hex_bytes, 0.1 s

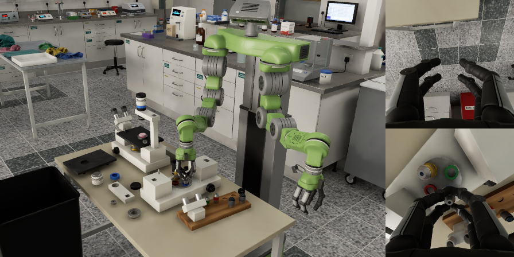R -18 867 1484, 0 100 0, 100 0 1, 0, tips 19 -4 145, 18 5 146, -18 5 146, -18 -4 146. L 437 799 1153, 0 100 0, 84 0 53, 35, tips 18 25 147, 18 -25 147, -18 -25 147, -18 25 147. Base. Camera 976, 1 39 92, 100 -2 0

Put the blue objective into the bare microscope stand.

8058088007FF803AB5FFF800800800800800800800800800800800800800800800800800800B93800800800800800800800800800800800800800800800
